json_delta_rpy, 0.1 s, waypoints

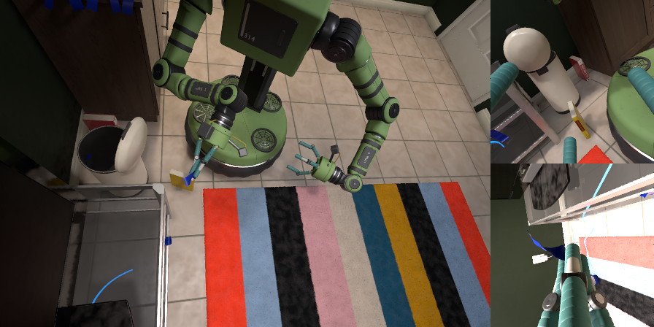R 553 -10 658, 88 -5 -47, -39 -62 -68, 3. L 295 261 550, -9 -99 -7, -100 8 5, 102. Camera 785 84 1318, -44 3 -90, -36 91 21

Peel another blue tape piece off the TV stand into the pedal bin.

{"right": {"position": {"x": 12.2, "y": -23.4, "z": 6.4}, "rotation": {"roll": -0.1, "pitch": 0.0, "yaw": 0.0}, "grip": 0.00}, "left": {"position": {"x": 0.1, "y": 0.0, "z": 0.0}}}
